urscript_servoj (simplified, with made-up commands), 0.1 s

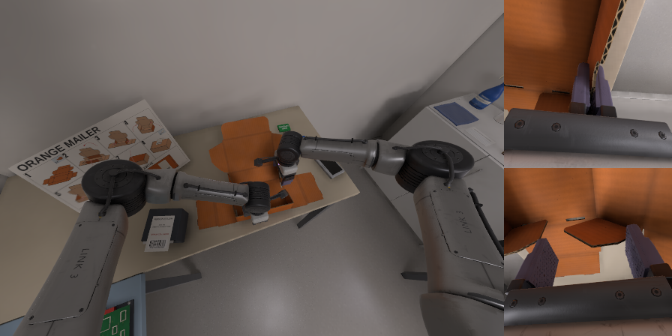R joints 80 38 -101 97 80 -74 -36, 526 -181 81, 0 0 -100, 99 12 0, 82. L joints 82 7 -112 103 77 -69 15, 387 -52 48, -1 0 -100, -100 -9 1, 3. Torso joints 477. Base. Head -9 60. Camera 226 -10 680, 49 -8 -87, -16 -99 0
right: servoj([1.4020, 0.6590, -1.7619, 1.6940, 1.3958, -1.2997, -0.6230])
right: rq_move(32)
left: servoj([1.4321, 0.1206, -1.9598, 1.7951, 1.3414, -1.2106, 0.2659])
left: rq_move(247)
set_torso([0.477])
set_base([0.000, 0.000, 0.0000])
set_head([-0.1576, 1.0490])

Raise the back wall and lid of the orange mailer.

right: servoj([1.3985, 0.6898, -1.7634, 1.7632, 1.4247, -1.3336, -0.5944])
right: rq_move(37)
left: servoj([1.4299, 0.1212, -1.9612, 1.7928, 1.3300, -1.2110, 0.2962])
left: rq_move(254)
